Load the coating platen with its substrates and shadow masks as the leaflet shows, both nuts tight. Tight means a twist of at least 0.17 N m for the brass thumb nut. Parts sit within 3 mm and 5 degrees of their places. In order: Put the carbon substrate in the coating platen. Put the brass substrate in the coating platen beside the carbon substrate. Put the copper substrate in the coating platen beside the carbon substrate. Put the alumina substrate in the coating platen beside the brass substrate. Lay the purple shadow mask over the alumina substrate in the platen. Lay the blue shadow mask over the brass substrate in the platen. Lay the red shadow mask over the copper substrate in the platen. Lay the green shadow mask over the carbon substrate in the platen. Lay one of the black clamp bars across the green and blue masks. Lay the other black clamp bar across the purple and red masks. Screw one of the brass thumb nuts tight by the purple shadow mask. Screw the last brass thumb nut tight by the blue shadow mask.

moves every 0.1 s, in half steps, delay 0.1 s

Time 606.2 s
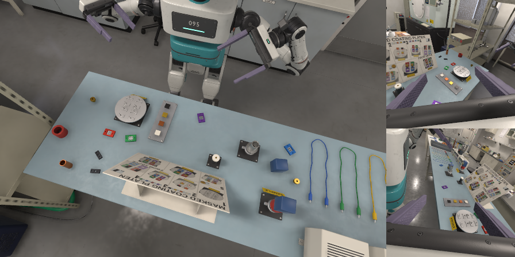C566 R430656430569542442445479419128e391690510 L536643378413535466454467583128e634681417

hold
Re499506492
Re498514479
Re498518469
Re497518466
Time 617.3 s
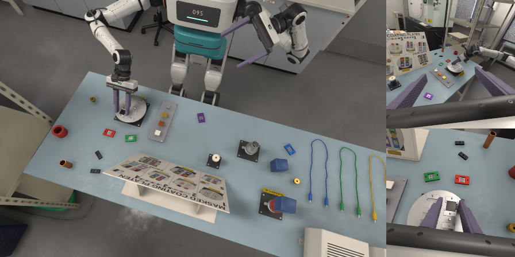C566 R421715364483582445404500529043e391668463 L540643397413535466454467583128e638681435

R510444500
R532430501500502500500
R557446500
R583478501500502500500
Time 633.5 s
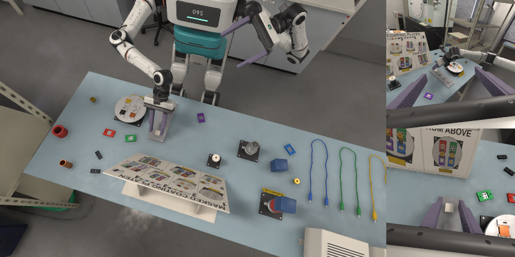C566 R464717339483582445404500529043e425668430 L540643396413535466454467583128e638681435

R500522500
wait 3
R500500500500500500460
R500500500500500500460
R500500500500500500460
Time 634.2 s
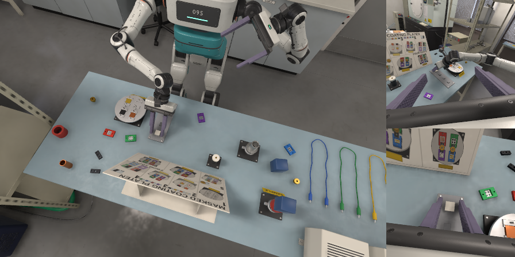C566 R464721339483582445404500529043e425671431 L540643397413535466454467583128e638681435

hold
R500500500500500500460
hold
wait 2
R499488502
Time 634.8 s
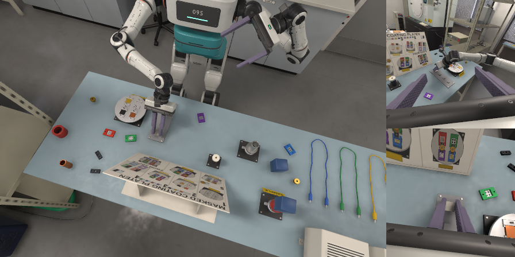C566 R464721339483582445404500529024e425671431 L540643397413535466454467583128e638681435

R498466503
R486452519
R466454547
R451458568
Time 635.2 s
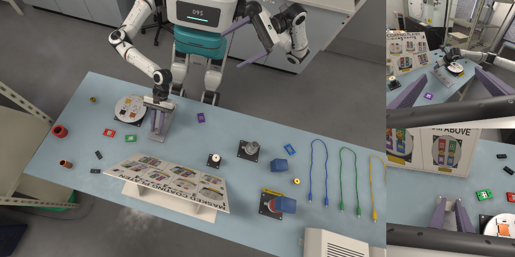C566 R463714341483582445404500529024e422668431 L540643396413535466454467583128e638681435

R444464578e425486549
R442470579e424482556
R441472581
R442474579
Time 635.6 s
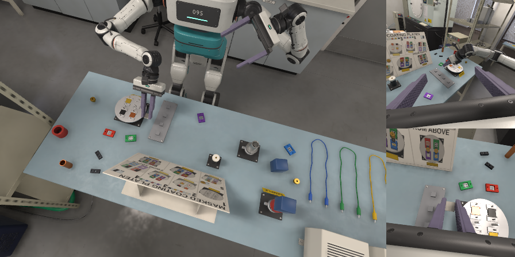C566 R452706357483581444404500529024e406665442 L540643397413535466454467583128e638681435

R444480578
R453500565
R469530542
R485548521
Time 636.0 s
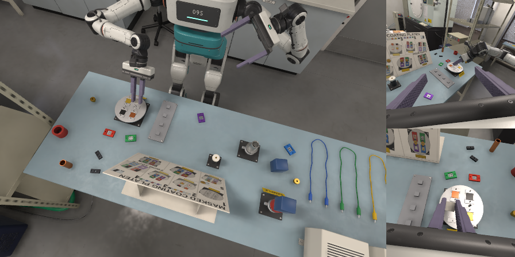C566 R440702373483582445404500529024e394663456 L540643397413535466454467583128e638681435

R494546508
R499532502
R500514500
hold
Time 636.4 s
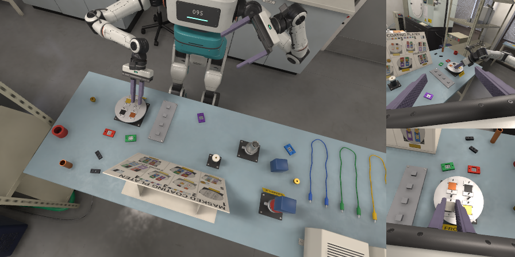C566 R438711376483582445404500529024e392667460 L540643397413535466454467583128e638681435

R500500500
hold
R500502500
R500506500
R500510500
R500512500
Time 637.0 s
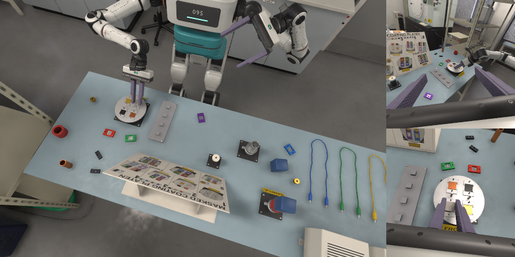C566 R438712376483582445404500529024e392668460 L540643397413535466454467583128e638681435

R502512501
R500510500
R500510500
R500510500501500498500
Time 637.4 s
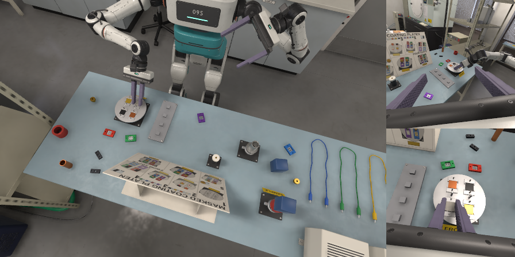C566 R438714376483582445404500529024e392668461 L540643397413535466454467583128e638681435

hold
hold
R500498500
R500496500
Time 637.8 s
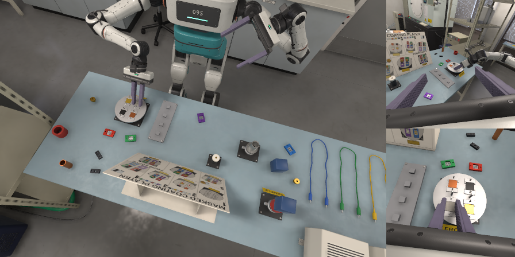C566 R438715376484582445404500529024e392669461 L540643397413535466454467583128e638681435

hold
R500496497
hold
R498498499
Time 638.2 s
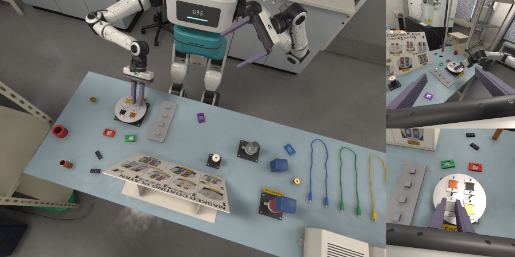C566 R438714376484582445404500529024e392669461 L540643397413535466454467583128e638681435

R500500500
hold
hold
R500504500
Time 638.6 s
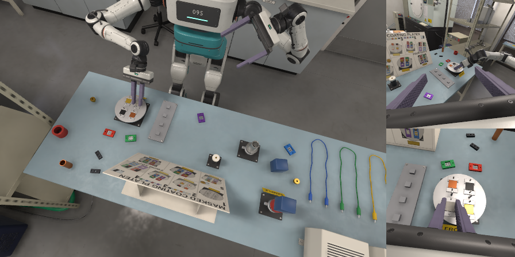C566 R438714376484582445404500529024e392669461 L540643397413535466454467583128e638681435

R500506500
R500506500
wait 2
R500502500500500500519
hold
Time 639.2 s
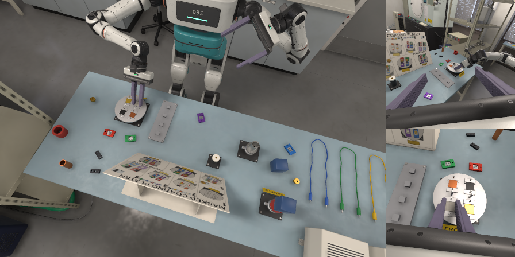C566 R438715376484582445404500529024e392669461 L540643397413535466454467583128e638681435

hold
hold
hold
hold
R500490500
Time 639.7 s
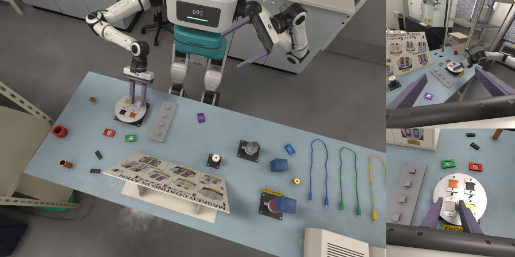C566 R438715376484582445404500529043e392669461 L540643397413535466454467583128e638681435

R500470500
R518454496500498500500
R550454492500492500500
R577468486500488500500
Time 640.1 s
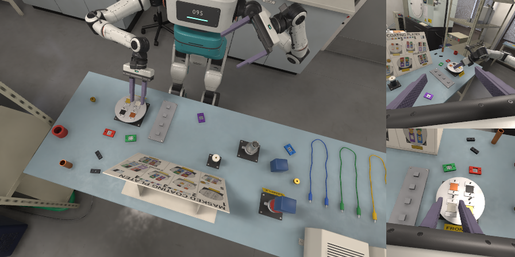C566 R441708375484582445404500528043e392667459 L540643397413535466454467583128e638681435

R592486483500486500500e542492442
R597496482500484500500
R601500484500484500500
R601500484500484500500
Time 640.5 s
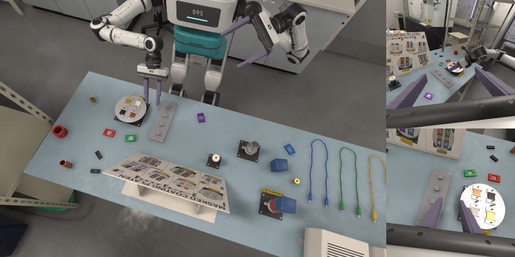C566 R461705372490582444401500517043e402665447 L540643397413535466454467582128e638681435

R599500483500482500500
R599498483498482499500
R601498484498484499500
R602498482498484499500
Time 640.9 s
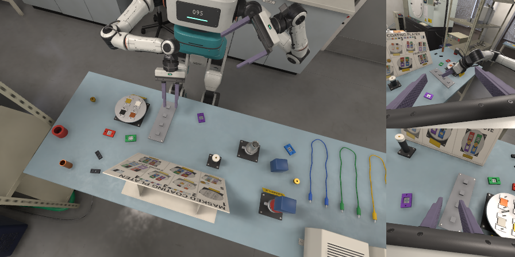C566 R483705368498582443400500504043e415666435 L540643397413535466454467582128e638681435

R600500481500484500500
R599500483500484500500
R599498486498482499500
R591510487498484499500
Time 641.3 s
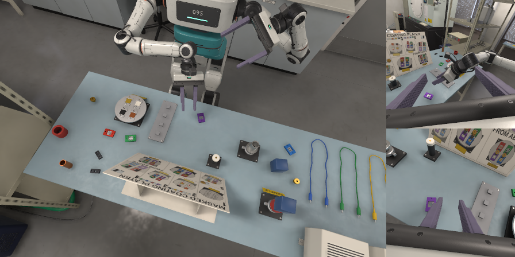C566 R506705364504582443400500492043e431665427 L540643396413535466454467582128e638681435

R575530488498488499500
R550544492500492497500
R522544496
R506532499500498500500
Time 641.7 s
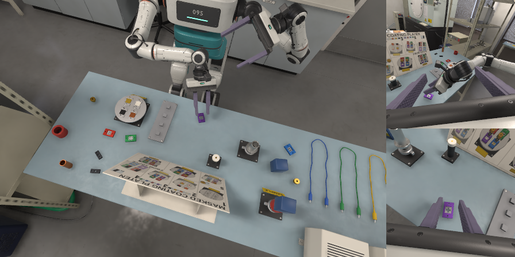C566 R520712362509582444401500484043e443667424 L540643396413535466454467582128e638681435

R500514500
hold
hold
R498522503500502500507
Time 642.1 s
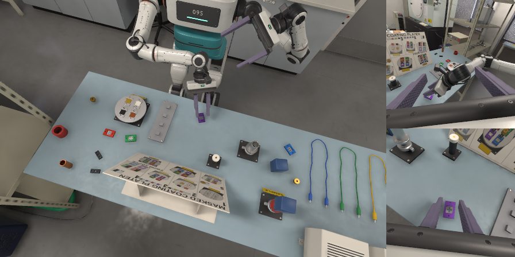C566 R520715362509582444401500484043e443669424 L540643397413535466454467583128e638681435

R496544505
R498548503498502499500
R499540502
R502522501
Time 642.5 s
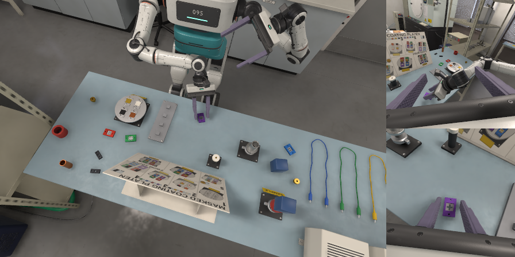C566 R519723363509582443401500485050e443673425 L540643396413535466454467583128e638681435

R500506500
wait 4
R500500500500500500460
R500500500500500500460
R500500500500500500460
R500500500500500500460
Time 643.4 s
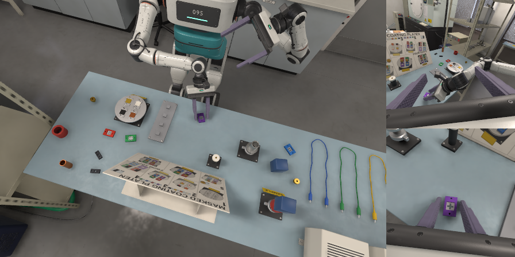C566 R519725363509582443401500485048e443675426 L540643397413535466454467583128e638681435

R500500500500500500490
R500500500500500500490
R498488499500500500490
R497468500
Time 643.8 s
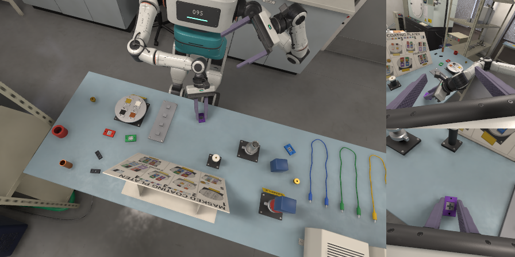C566 R519725363509582443401500485033e443675426 L540643397413535466454467583128e638681435

R478458504502504501500
R444458509502510501500
R416466513500514500500e436480513
R405474515500514500500
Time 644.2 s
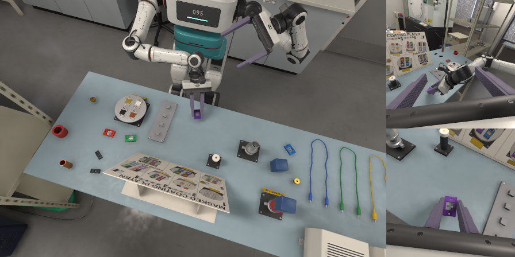C566 R511716364506582443400500490033e438671426 L540643396413535466454467583128e638681435

R402480516500514500500
R402482516502516501500
R403482514502516501500
R403482514502516501500
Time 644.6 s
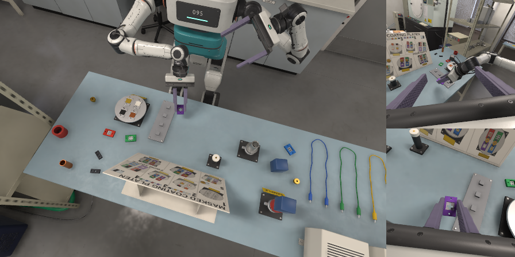C566 R490711367500582442400500501033e422668432 L540643397413535466454467583128e638681435

R402482516500516500500
R402480516500516500500
R402480516502516501500
R402480516502516501500
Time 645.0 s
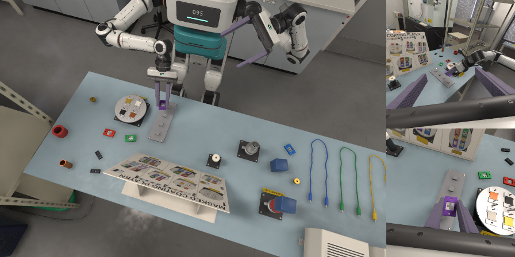C566 R468707371493582443401501513033e408667441 L540643397413535466454467583128e638681435

R402482516500516500500e446486554
R404482517500516500500e450482555
R412490515502514501500
R427508512502512501500
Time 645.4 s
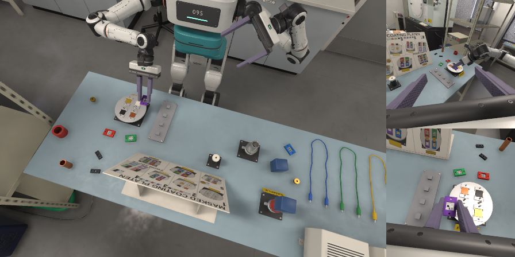C566 R447703375486582444403501525033e396664452 L540643397413535466454467583128e638681435

R451522506
R478530504499504502500
R494524501
R500512500
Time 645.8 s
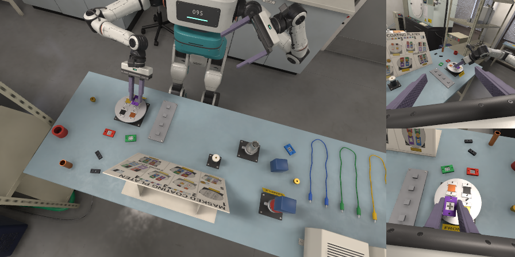C566 R438708376483582445404500529033e392665460 L540643397413535466454467583128e638681435

hold
hold
R502506501
R502512501
R502516501500498500500
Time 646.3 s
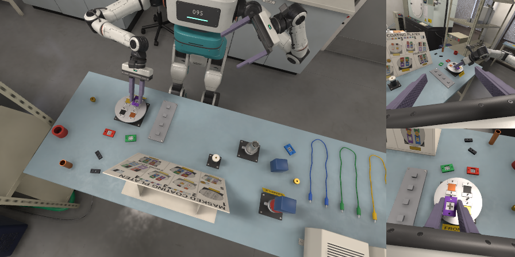C566 R438709376483582445404500530033e392666460 L540643397413535466454467583128e638681435

R500518500
R500518500
R500516500
hold
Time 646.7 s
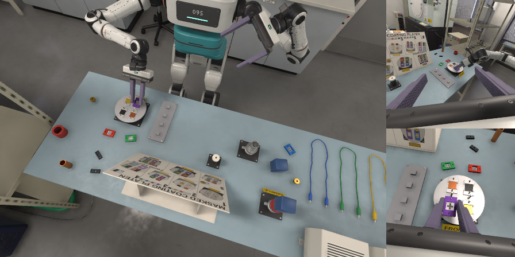C566 R438713376484582445404500529033e392667461 L540643397413535466454467583128e638681435

hold
hold
R500504500500500500511 L500500500500500500460
L500500500500500500460
L500500500500500500460
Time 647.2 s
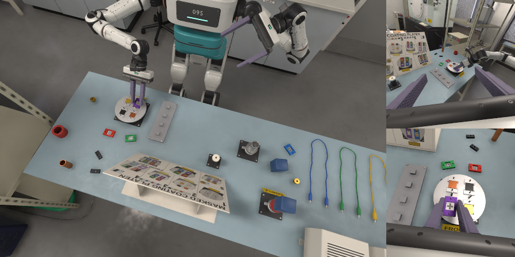C566 R438713376483582445404500529033e392668461 L540643397413535466454467583126e638681435

L498500499500500500460
L500500500500500500460
L500500500500500500462
L500500500
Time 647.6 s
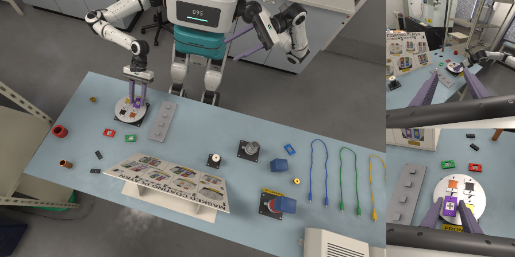C566 R438714376484582445404500529044e392668461 L540643397413535466454467583056e638681435

hold
R500486500 L509506491501496498500
R500462500 L526520474502488494500
R493442513500498500500 L545536456503478490500
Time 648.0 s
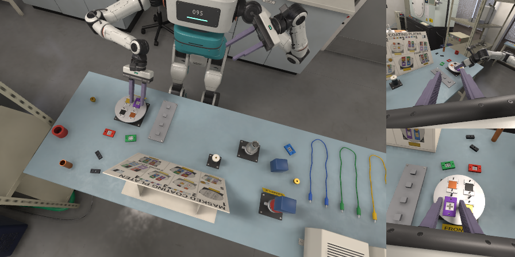C566 R438712376484582445404500529044e392668461 L542644395414536464452467581050e638681436

R483430534500494500500 L561548440502470487500
R469432556500490500500 L571554433503466485500
R460444572501486498500 L575556431505466484500
R456452581501486498500 L576558429505464484500
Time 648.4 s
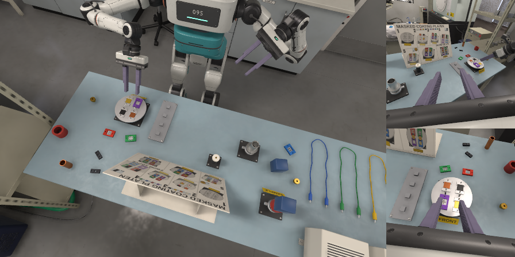C566 R433697385487582444403500523044e387662467 L555655382428545447432471568050e639686440

R456454584502486501500 L578558430505464484500
R457456583502484501500 L578556430505464484500
R456456581500484500500 L578558430508464486500
R460460572500488500500 L578558433511462485500
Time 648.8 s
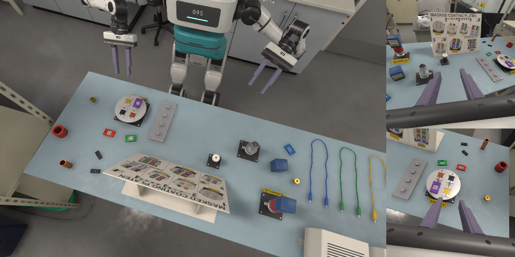C566 R424687403493582443401500512044e380656492 L572667366450555433414478546050e640688445

R473470554503490500500 L580556434512462487500
R485484531503494500500 L578558433511464488500
R492494511 L578558433511464488500
L577556435512464487500
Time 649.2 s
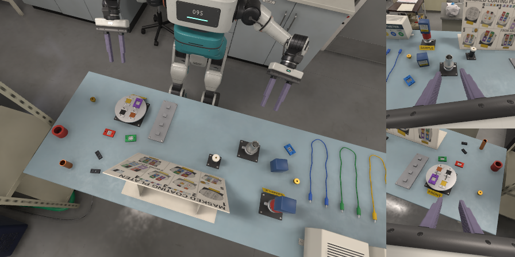C566 R418682414497582443400500506044e381652511 L589680352474564428403483519050e642685447

L579556436511464488500e505462479
L579556436511462491500e495480469
L577556438515462493500e481498454
L577554438516464495500e468514445
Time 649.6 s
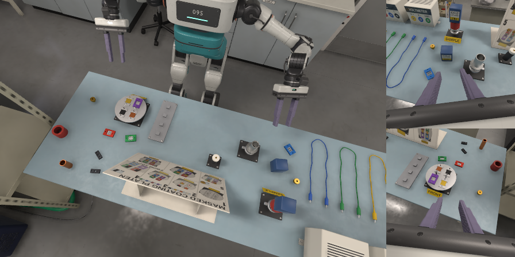C566 R418682414497582443400500506044e381652511 L607693338500573431401490490050e643678442

L576556439514464495500e457522439
L573556440514464495500
L572556441514466495500
L556554454511472495500
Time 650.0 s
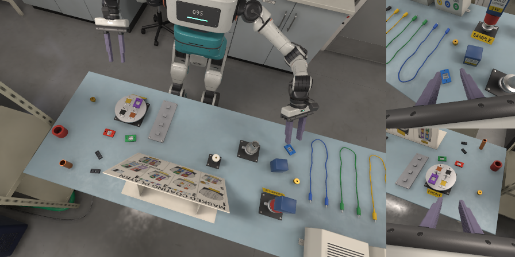C566 R418681414497582443400500506044e381652511 L624705325519580443407496464050e635681430

L529550474505484496500
L510536490501494498500
L502516497
hold
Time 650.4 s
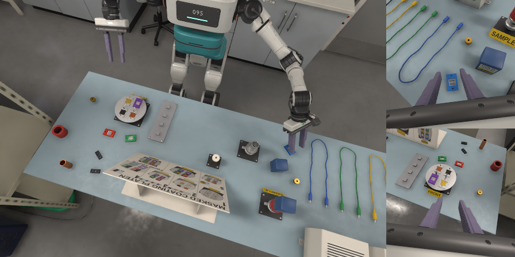C566 R418682414497582443400500506044e381652511 L630715320526582449411500454050e628684423

hold
hold
hold
L497522508500502500500
L496542512
